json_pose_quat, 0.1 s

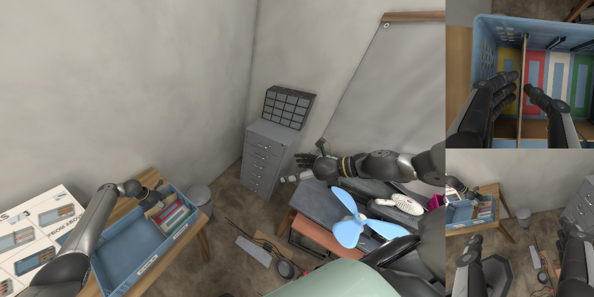R 401 -395 406, 68 38 -62, 43 -90 -8, 126, tips 0 -75 145, 23 74 147, 0 74 147, -23 74 147. L 660 141 58, 16 -31 -94, -86 -50 2, 10, tips 0 15 144, 23 -11 147, 0 -13 147, -23 -13 147. Base. Camera 135 -30 816, 72 -25 -64, -33 -94 0
{"right": {"position": [0.401, -0.395, 0.406], "rotation": [0.132, -0.882, -0.184, -0.413], "gripper": 0.126, "thumb": [0.000, -0.075, 0.145], "index": [0.023, 0.074, 0.147], "middle": [0.000, 0.074, 0.147], "ring": [-0.023, 0.074, 0.147]}, "left": {"position": [0.660, 0.141, 0.058], "rotation": [0.097, 0.854, -0.488, 0.149], "gripper": 0.010, "thumb": [0.000, 0.015, 0.144], "index": [0.023, -0.011, 0.147], "middle": [0.000, -0.013, 0.147], "ring": [-0.023, -0.013, 0.147]}, "base": [0.000, 0.000, 0.000]}

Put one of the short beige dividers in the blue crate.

{"left": {"position": [0.660, 0.140, 0.058], "gripper": 0.007, "thumb": [0.000, 0.017, 0.145], "index": [0.023, -0.005, 0.147], "middle": [0.000, -0.007, 0.147], "ring": [-0.023, -0.007, 0.147]}}
